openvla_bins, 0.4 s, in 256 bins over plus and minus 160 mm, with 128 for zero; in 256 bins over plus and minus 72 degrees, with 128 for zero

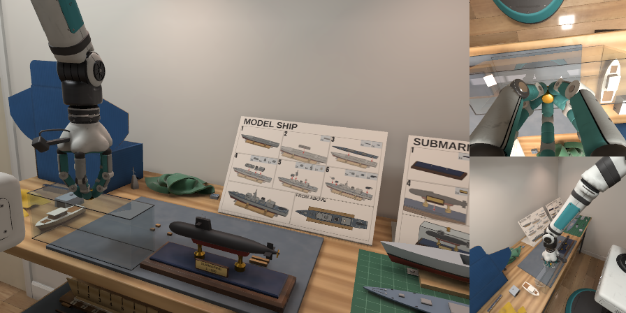R -314 71 747, -5 96 26, -13 -26 96, 14, tips 0 -15 147, 14 -4 148, 9 12 147, -9 12 147, -14 -5 147. Camera 421, 5 -96 -26

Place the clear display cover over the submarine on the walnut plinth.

130 110 123 128 128 128 0 128 136 121 117 132 117 122 119 119 135 119 118 139 132 118
